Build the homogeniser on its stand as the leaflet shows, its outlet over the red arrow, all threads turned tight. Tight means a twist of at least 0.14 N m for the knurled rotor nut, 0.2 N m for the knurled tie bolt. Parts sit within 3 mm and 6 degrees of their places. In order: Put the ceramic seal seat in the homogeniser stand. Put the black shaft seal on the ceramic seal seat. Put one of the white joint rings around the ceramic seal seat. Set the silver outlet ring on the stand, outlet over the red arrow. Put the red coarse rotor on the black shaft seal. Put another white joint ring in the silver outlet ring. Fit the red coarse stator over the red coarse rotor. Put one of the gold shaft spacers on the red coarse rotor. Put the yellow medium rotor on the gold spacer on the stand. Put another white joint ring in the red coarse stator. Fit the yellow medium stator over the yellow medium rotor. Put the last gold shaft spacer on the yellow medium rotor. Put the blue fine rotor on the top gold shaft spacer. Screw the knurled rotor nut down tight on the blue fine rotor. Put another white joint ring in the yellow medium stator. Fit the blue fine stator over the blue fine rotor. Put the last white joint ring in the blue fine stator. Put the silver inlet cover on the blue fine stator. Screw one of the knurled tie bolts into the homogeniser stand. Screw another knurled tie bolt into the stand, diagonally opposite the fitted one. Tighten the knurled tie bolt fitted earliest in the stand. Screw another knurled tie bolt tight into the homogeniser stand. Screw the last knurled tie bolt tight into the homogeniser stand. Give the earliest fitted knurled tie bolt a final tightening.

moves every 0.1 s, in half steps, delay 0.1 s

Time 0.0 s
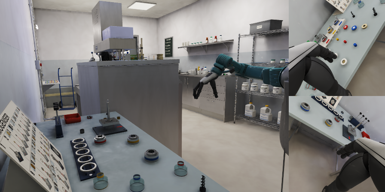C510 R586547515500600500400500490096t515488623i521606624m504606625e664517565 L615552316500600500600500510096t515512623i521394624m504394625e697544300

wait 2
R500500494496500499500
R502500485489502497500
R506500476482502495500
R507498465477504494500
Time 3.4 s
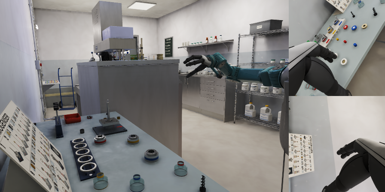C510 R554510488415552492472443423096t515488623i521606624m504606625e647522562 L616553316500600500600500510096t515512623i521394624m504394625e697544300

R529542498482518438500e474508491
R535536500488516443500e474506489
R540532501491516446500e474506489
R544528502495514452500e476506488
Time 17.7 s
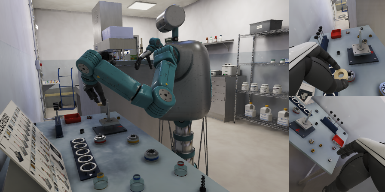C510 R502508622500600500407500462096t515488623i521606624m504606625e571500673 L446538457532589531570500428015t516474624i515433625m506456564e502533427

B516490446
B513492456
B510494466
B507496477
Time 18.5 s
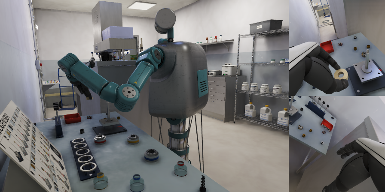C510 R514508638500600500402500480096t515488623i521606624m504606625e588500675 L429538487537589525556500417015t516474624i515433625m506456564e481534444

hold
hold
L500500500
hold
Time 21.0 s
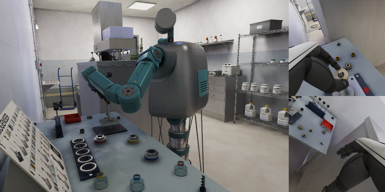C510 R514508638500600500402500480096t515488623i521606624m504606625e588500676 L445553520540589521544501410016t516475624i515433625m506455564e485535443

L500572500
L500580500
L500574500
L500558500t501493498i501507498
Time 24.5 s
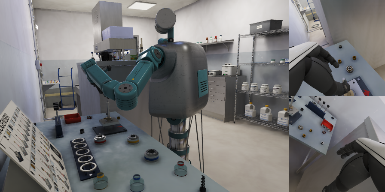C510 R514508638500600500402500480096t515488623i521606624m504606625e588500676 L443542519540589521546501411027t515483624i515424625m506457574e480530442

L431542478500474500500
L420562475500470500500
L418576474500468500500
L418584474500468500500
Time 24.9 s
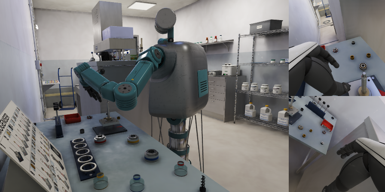C510 R514508638500600500402500480096t515488623i521606624m504606625e588500676 L430549515536589528560501420027t515483624i515424625m506457574e480532443

L422590474498470501500
L426592475498470501500
L434592479499474502500
L446590484499478502500
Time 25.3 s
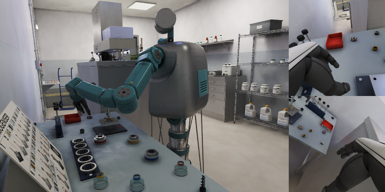C510 R514508638500600500402500480096t515488623i521606624m504606625e588500676 L412569510530589536578499437027t515483624i515424625m506457574e479537448

L464574490499486502500
L482554495499492502500
L493528498
L498510499
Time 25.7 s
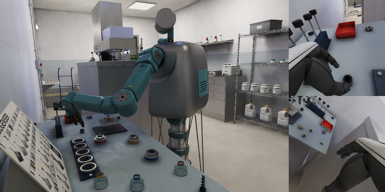C510 R514508638500600500402500480096t515488623i521606624m504606625e588500676 L405583508526589538583500444027t515483624i515424625m506457574e479541451

hold
hold
hold
L504514507t500499500i500502500
L510530514t500495499i500505499
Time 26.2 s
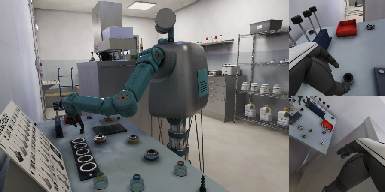C510 R514508638500600500402500480096t515488623i521606624m504606625e588500676 L405583508525589537583500444027t515483624i515424625m506457574e479542452

L513536515t500498500i500502500
L510530512502498499500t500493500i500506500
L506520507t500490500i500511500
L503508503t500489500i501512500
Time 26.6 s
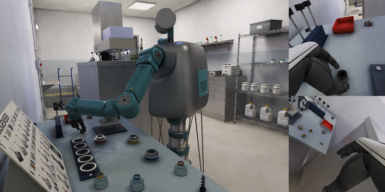C510 R514508638500600500402500480096t515488623i521606624m504606625e588500676 L407590511525589538583500445019t515477624i515429625m506457574e481545454

Lt500490500i501512500
Lt500496500i500501500
Lt500497498i500504498
Lt501492497i501509496m500500497
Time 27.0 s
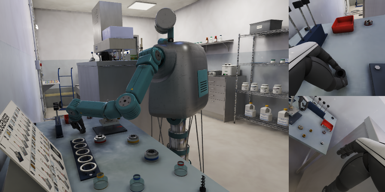C510 R514508638500600500402500480096t515488623i521606624m504606625e588500676 L407590511525589538583500445009t515471625i515436626m506457574e481545454

Lt501489496i502513495
L500494500i502511497m500500497
L500470500t501487497i502511497m500500497
L502440501500502500500m500500497
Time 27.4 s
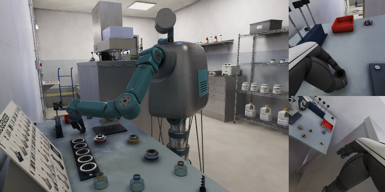C510 R514508638500600500402500480096t515488623i521606624m504606625e588500676 L407589511525589538583500445009t515471624i516438625m507456571e481544453

L514410504500506500500t501488497m500500497
L527388507499512498500
L543378511499518498500m500500497
L556380513500522500500
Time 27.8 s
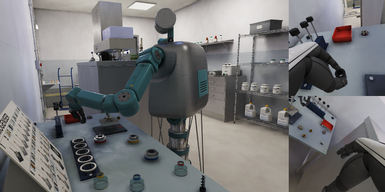C510 R514508638500600500402500480096t515488623i521606624m504606625e588500676 L411570512527589537580500440008t515470624i516437625m507456568e480536447

L568388518500528500500
L576394520499532498500m500500497
L586404523499536498500
L592418524501538498500
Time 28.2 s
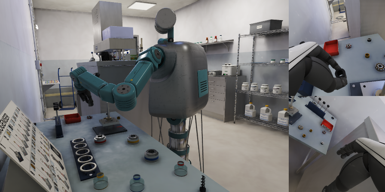C510 R514508638500600500402500480096t515488623i521606624m504606625e588500676 L426547515533589530567500426008t515470624i516437625m507456564e478530443

L587446521501536498500m500499499
L574476518501532498500
L549508513501522498500
L527528507502512499500
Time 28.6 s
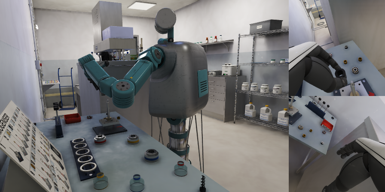C510 R514508638500600500402500480096t515488623i521606624m504606625e588500676 L441537519539589522549500413009t515470624i516437625m507456563e478529442

L511524503500506500500
hold
hold
hold
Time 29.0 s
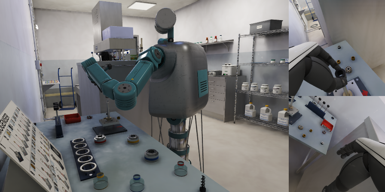C510 R514508638500600500402500480096t515488623i521606624m504606625e588500676 L445541520541589520544500410009t515470624i516437625m507455563e480531443

L499522498
L499542498
L499546498
L499542498
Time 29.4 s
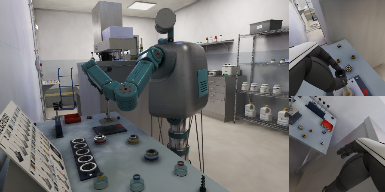C510 R514508638500600500402500480096t515488623i521606624m504606625e588500676 L445547520541589520544500410009t515470624i516437625m507455563e483533443

L500552500
L500568500
L500578500
L500580500
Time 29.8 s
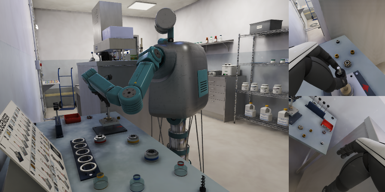C510 R514508638500600500402500480096t515488623i521606624m504606625e588500676 L445557519541589520544500410009t515470624i516437625m507455563e486536444

L500564500
L500542500
L499520498
hold
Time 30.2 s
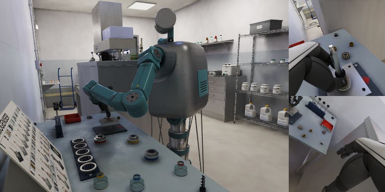C510 R514508638500600500402500480096t515488623i521606624m504606625e588500676 L445571519541589520544500410009t515470624i516437625m507455563e490540446

L500500500t502488497
L500500500
hold
Lt501494498i501506498
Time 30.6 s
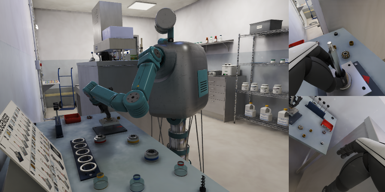C510 R514508638500600500402500480096t515488623i521606624m504606625e588500676 L445571519541589520544500410009t516470624i516437625m507455563e490540446

Lt499500500i500501500
Lt499501500i500499500
Lt500502500i500498500
Lt500502500i500498500
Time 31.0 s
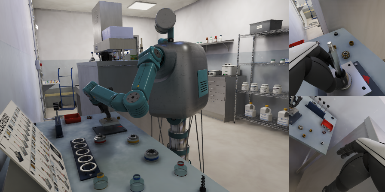C510 R514508638500600500402500480096t515488623i521606624m504606625e588500676 L445571519541589520544500410011t515472624i516435625m507455563e490540446

Lt500503500i500498500
Lt500507500i500493500m500501504
Lm500502507
Li500495500m500501509
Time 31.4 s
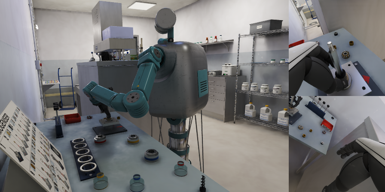C510 R514508638500600500402500480096t515488623i521606624m504606625e588500676 L445571519541589520544500410016t515475624i516432625m507456563e490540446

hold
Lm499499504
Lm499500503
hold
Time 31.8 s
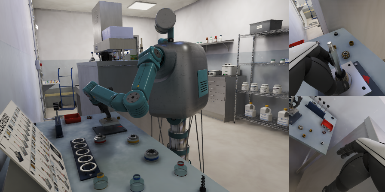C510 R514508638500600500402500480096t515488623i521606624m504606625e588500676 L445571519541589520544500410022t515479624i516427625m506457574e490540446

Lm500500501
L500484500
L500458500
L500426500
L500398500
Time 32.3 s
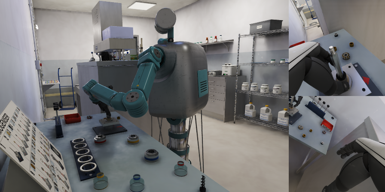C510 R514508638500600500402500480096t515488623i521606624m504606625e588500676 L445565519540589520544500410022t515480624i516427625m506457574e488538444

L500390500t500506500i500494500
L500402500t500511500i500488500
L495428491499492498500t500516500i500484500
L485460475499480498500t500514500i500486500
